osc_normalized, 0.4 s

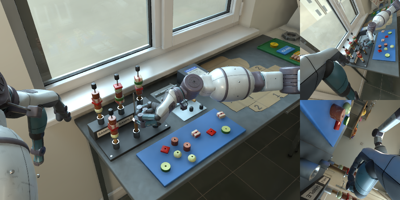R 745 59 926, 78 61 -15, -61 79 3, 0, tips 24 47 133, 28 64 136, 9 56 79. L 693 384 1117, 0 0 -100, -54 84 0, 119, tips 22 14 152, 30 -130 154, 6 -130 154. Base. Camera 207 548 1576, 53 -57 -62, -75 -66 -3

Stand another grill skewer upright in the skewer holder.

[0.001, 0.001, -0.062, 0.000, 0.000, 0.000, 1.00, 0.000, 0.000, 0.000, 0.000, 0.000, 0.000, 0.000, 0.000, 0.000, 0.000, 0.000, 0.000, 0.000, 0.000, 0.000, -1.00, 0.000, 0.000, 0.000, 0.000, 0.000, 0.000, 0.000, 0.000, 0.000, 0.000, 0.000, 0.000]
